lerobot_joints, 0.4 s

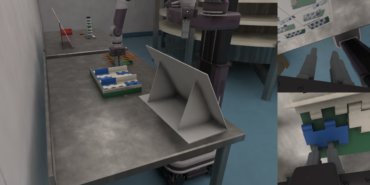R joints -3 65 28 70 0 18 -88, 473 -169 46, -1 0 -100, 100 0 -1, 18. L joints 19 14 4 148 2 15 130, 269 257 312, -1 -1 -100, -49 -87 1, 30. Torso joints 911. Base. Camera 857 1133 520, -34 -83 -44, -93 38 0
{"right_j1.pos": -2.7, "right_j2.pos": 65.1, "right_j3.pos": 28.1, "right_j4.pos": 69.5, "right_j5.pos": 0.1, "right_j6.pos": 17.9, "right_j7.pos": -87.6, "right_grip.pos": 19, "left_j1.pos": 18.8, "left_j2.pos": 13.6, "left_j3.pos": 4.4, "left_j4.pos": 147.7, "left_j5.pos": 2.0, "left_j6.pos": 14.7, "left_j7.pos": 129.6, "left_grip.pos": 32, "t1.pos": 911.3, "forward.pos": 0.0, "left.pos": 0.0, "turn_left.pos": 0.0}

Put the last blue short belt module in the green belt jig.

{"right_j1.pos": -4.9, "right_j2.pos": 65.7, "right_j3.pos": 27.7, "right_j4.pos": 68.7, "right_j5.pos": 0.2, "right_j6.pos": 18.4, "right_j7.pos": -85.5, "right_grip.pos": 0, "left_j1.pos": 18.8, "left_j2.pos": 13.7, "left_j3.pos": 4.4, "left_j4.pos": 147.6, "left_j5.pos": 2.0, "left_j6.pos": 14.7, "left_j7.pos": 129.7, "left_grip.pos": 32, "t1.pos": 911.3, "forward.pos": 0.0, "left.pos": -0.1, "turn_left.pos": 0.0}
